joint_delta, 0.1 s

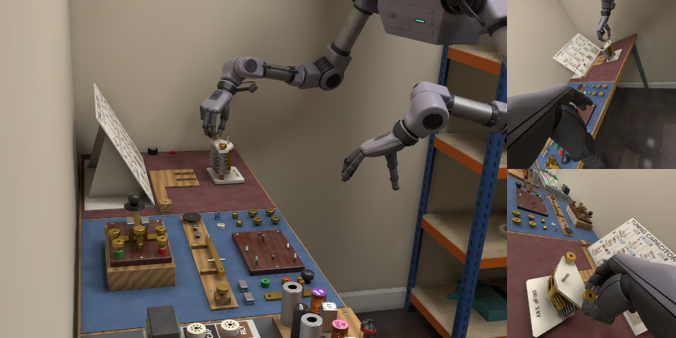R joints 6 21 96 40 -66 -28, 511 -339 134, 4 3 -100, 88 47 4, 18, tips 14 31 124, 22 64 125, 5 64 125, -12 41 59, -27 38 54. L joints -17 37 127 56 -68 -30, 369 289 188, 3 -4 -100, -64 77 -5, 96, tips 15 12 123, 26 -105 124, 5 -106 125, -16 -106 122, -40 -102 103. Torso joints 564. Base. Camera 1276 1428 721, -43 -84 -34, -90 44 5

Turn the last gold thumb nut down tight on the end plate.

R466426533263545752485t503511497i499493498m500494498r500500498l500501498 L500499500499500500500 B500500500
